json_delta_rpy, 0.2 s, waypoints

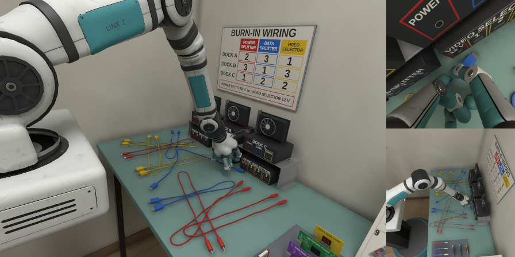R 744 190 853, 62 0 -79, -79 -1 -62, 38, tips 0 28 100, 10 -3 147, 16 22 108, -16 22 108, -9 -3 147. Base. Camera 106 -379 1305, 55 75 -36, 82 -57 6

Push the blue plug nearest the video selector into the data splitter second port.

{"arm": {"position": {"x": 17.5, "y": 2.0, "z": -29.7}, "thumb": {"thumb_x": 0.0, "thumb_y": -0.1, "thumb_z": 0.1}, "index": {"index_x": 0.3, "index_y": -0.1, "index_z": 0.0}, "middle": {"middle_x": 0.0, "middle_y": 0.1, "middle_z": 0.1}, "ring": {"ring_x": 0.0, "ring_y": 0.1, "ring_z": 0.1}, "little": {"little_x": 0.1, "little_y": 0.1, "little_z": 0.0}}, "base": {"forward": 0.3, "left": -0.7, "turn_left": 0.1}}
